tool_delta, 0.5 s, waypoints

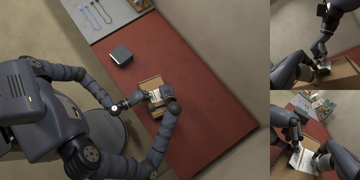R 120 1029 314, -3 98 17, -18 -18 97, 0, tips 15 39 124, 16 56 126, 6 44 74, -10 40 66, -21 39 60. L 51 1020 289, 71 65 26, -50 73 -47, 0, tips 15 -40 124, 17 -49 125, 6 -45 63, -11 -43 56, -22 -41 51. Base. Camera 1115, -4 95 31, 100 4 0

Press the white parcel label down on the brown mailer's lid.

R500499511500500500500t499497501i500500500m500500500r500500500l500500500 L500493500500500500500t500506500i500495501m500500500r500500500l500500500 B500500500
